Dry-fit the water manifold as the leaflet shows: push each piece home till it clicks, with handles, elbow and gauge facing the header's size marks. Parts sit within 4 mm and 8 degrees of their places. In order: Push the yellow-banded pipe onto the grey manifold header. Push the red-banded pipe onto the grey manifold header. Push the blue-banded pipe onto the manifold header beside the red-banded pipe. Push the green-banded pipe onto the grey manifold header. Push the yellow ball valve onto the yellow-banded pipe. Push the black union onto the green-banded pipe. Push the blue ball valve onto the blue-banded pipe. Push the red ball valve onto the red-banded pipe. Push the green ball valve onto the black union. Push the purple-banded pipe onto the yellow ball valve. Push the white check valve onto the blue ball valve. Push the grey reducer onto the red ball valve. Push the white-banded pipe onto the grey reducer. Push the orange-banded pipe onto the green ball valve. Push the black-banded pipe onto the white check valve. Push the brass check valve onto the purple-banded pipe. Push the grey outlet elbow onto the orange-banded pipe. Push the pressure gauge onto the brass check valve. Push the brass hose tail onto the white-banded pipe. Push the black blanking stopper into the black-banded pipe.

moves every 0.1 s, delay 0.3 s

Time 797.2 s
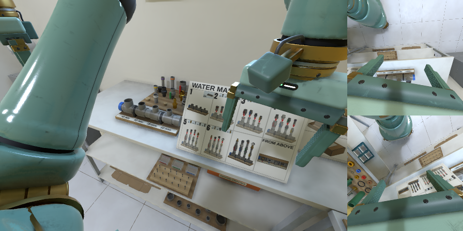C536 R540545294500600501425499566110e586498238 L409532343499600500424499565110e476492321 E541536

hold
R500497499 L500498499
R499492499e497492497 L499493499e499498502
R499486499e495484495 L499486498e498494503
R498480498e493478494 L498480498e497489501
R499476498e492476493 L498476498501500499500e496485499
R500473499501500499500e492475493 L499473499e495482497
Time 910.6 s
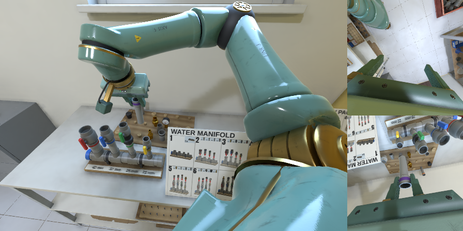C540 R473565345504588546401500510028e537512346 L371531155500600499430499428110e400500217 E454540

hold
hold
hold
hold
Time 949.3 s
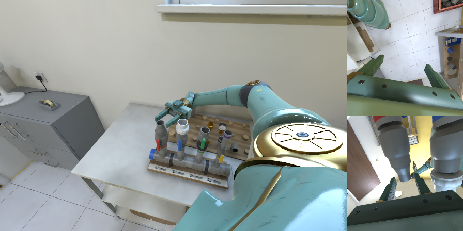C540 R492590351437496422578500437048e568558346 L371531155500600499430499428110e400500217 E454540

R509504511515488500500
R509504510515487500500
R509504510516487501500
R509504511516487501500
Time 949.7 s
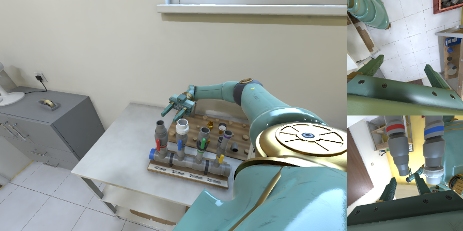C540 R497591358447509416585510448048e560557348 L371531155500600499430499428110e400500217 E454540

R509504511516487500500
R509504512516488500500
R510504512516488500500
R510504512516487500500
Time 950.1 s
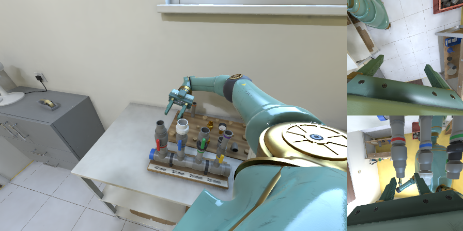C540 R501593363463528412592520467048e552553350 L371531155500600499430499428110e400500217 E454540

R509504512516487501500
R509504513516488501500
R509504514516488500500
R509504514515488500500
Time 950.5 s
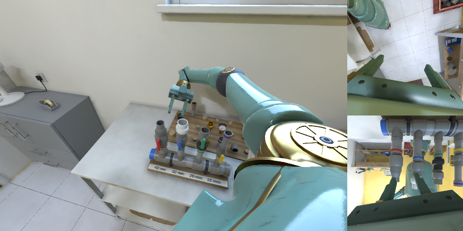C540 R505595368478549416596525490048e547548351 L371531155500600499430499428110e400500217 E454540

R509504514515488500500
R509504514516488501500
R509503515516488501500
R509503515516489500500
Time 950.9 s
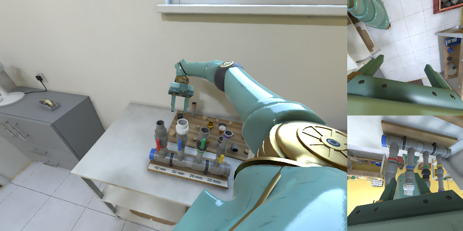C540 R509597374492567426596526512048e546544352 L371531155500600499430499428110e400500217 E454540

R508503515516489500500
R508503515515488500500
R508502515515488501500
R508502515516488501500
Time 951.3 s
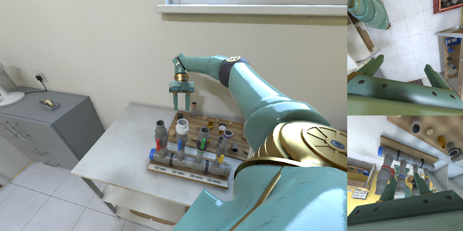C540 R513598381503583444592521534048e550541351 L371531155500600499430499428110e400500217 E454540

R508502515516488501500
R507501515515489500500
R506501513513490500500
R505502510510492501500
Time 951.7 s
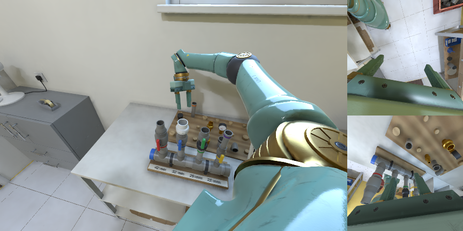C540 R516600387510593465584511554048e557539351 L371531155500600499430499428110e400500217 E454540

R503504505506491501500
R501506500502489500500
R501509498500485499500
R501512498499482499500
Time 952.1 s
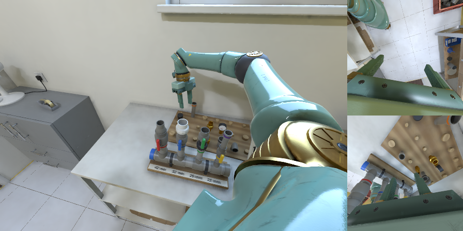C540 R518600392513598483575501566048e561538350 L371531155500600499430499428110e400500217 E454540

R500513497500481499500
R500512497500481499500
R500512497500481500500
R500512498499481500500
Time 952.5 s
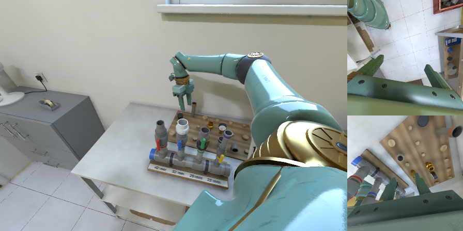C540 R519605392518598488558500581048e561539350 L371531155500600499430499428110e400500217 E454540

R501512498499481499500
R500512498500480499500
R500513497500480500500
R500512497500481500500
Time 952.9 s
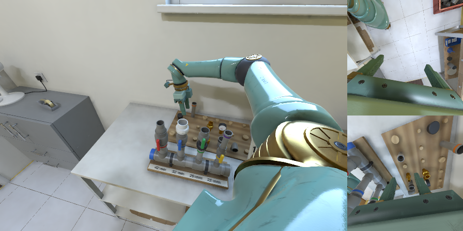C540 R518610391521597493533500594048e561541350 L371531155500600499430499428110e400500217 E454540

R500512498500481499500
R500512498500481499500
R500513498499481500500
R500513498499481500500
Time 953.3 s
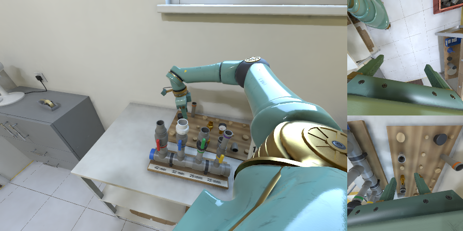C540 R518616390524597500504499600048e562542350 L371531155500600499430499428110e400500217 E454540

R500512498500481500500
R499513498500481499500
R499517497500481499500
R499522497500483500500
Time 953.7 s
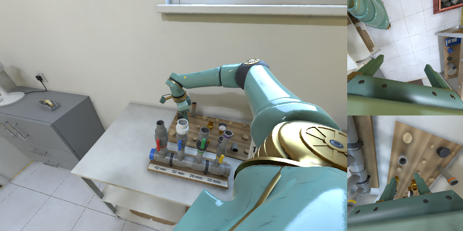C540 R518621389524597506475500597048e562544349 L371531155500600499430499428110e400500217 E454540

R500528498500489500500
R500529500
R500520500
hold
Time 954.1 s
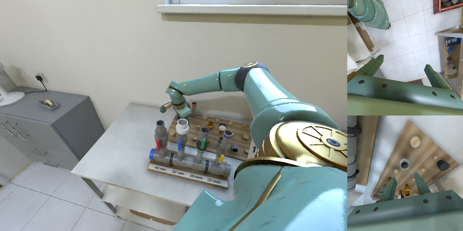C540 R518630389523597512452500587048e562547350 L371531155500600499430499428110e400500217 E454540

hold
hold
R501513501500500501500
R502527503500499501500
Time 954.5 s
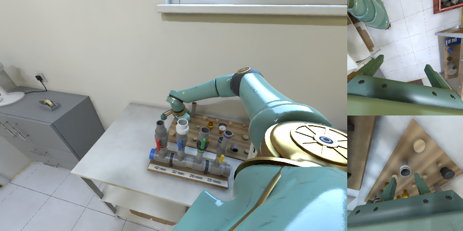C540 R518637389523597513450501587048e560549350 L371531155500600499430499428110e400500217 E454540

R502530502
R500523500
R500512499
hold
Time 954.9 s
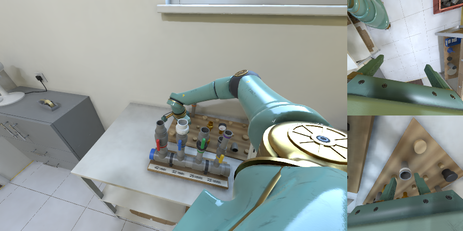C540 R518644389522597512450500586048e558554350 L371531155500600499430499428110e400500217 E454540

R501500500
R501500500500500500460
R500500500500500500460
R500499500500500500467
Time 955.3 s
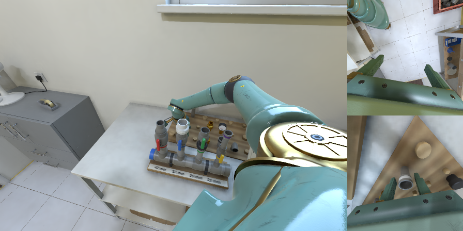C540 R518648389522597513450500586048e557555349 L371531155500600499430499428110e400500217 E454540

hold
R500497500e499495501
R500486500
R499471499
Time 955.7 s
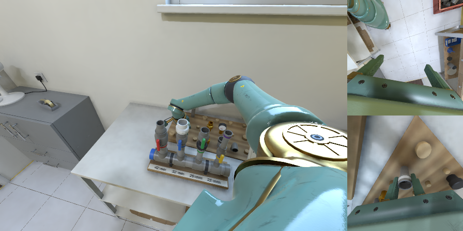C540 R518649389522597513450500586032e556556349 L371531155500600499430499428110e400500217 E454540

R498458496500497500500
R495450492500494500500
R492447489500492500500
R490448486500490499500
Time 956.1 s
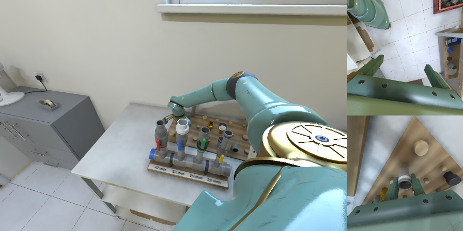C540 R518640389522597513449500586032e560549350 L371531155500600499430499428110e400500216 E454540

R489448484499488499500
R488450482499487499500
R486453480499485499500
R484458477499483499500
